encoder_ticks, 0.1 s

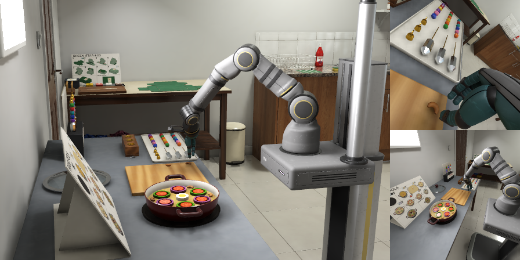R joints 23 43 -6 100 -50 44 121, 403 -303 859, 0 0 -100, -34 -94 -1, 20, tips 13 23 105, 17 55 105, 4 55 105. Torso joints 582. Base. Camera 782 1509 1424, -21 -95 -24, -98 21 0
2314,2535,1977,3183,1482,2550,3425,20,13,23,105,17,55,105,4,55,105,582,0,0,2048

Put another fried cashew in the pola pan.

2314,2548,1976,3174,1481,2547,3428,20,13,23,105,17,55,105,4,56,105,582,0,0,2048
